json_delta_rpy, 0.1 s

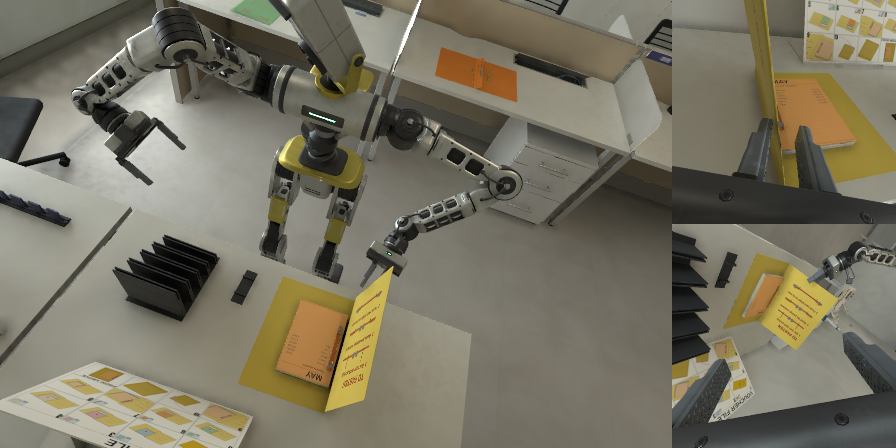R 369 -316 334, 17 88 -45, -69 43 58, 110. L 384 271 125, 90 -26 -35, -30 -95 -7, 24. Base. Camera 910 161 1064, -59 -3 -80, -29 94 17

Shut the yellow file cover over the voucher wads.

{"left": {"position": {"x": -0.7, "y": -12.1, "z": 0.0}, "rotation": {"roll": 4.0, "pitch": -0.9, "yaw": -1.5}}}
